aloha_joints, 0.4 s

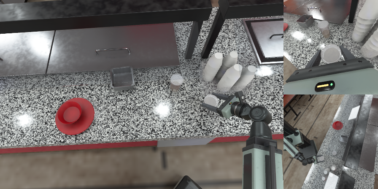R joints -28 13 44 -65 -67, 538 446 125, 7 76 -65, 100 -9 1, 72. Torso joints 622. Camera 39 416 1015, 29 32 -90, 68 -74 -4
[-0.493, 0.013, 0.773, -1.135, -1.171, 0.66, 0.622]

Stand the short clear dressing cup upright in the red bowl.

[-0.669, 0.005, 0.728, -1.045, -1.065, 0.57, 0.622]
